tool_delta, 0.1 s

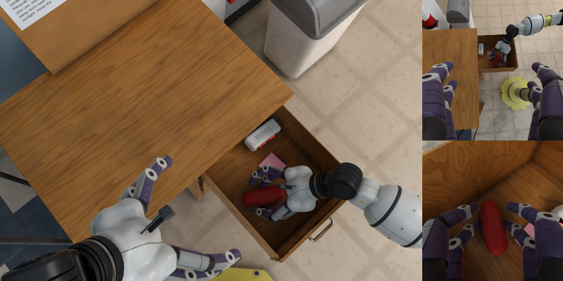R 184 1343 175, -65 76 -3, -4 0 100, 72, tips 29 -49 235, 29 49 234, -29 41 240, -29 -42 240. L -44 771 59, 48 81 34, 60 -1 -80, 202, tips 29 117 235, 29 -117 234, -29 -117 234, -29 117 234. Camera 1396, 0 96 27, 100 0 0

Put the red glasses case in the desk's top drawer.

R493500508500500500501t500500500i500500500m500491498r500510498 L500500500
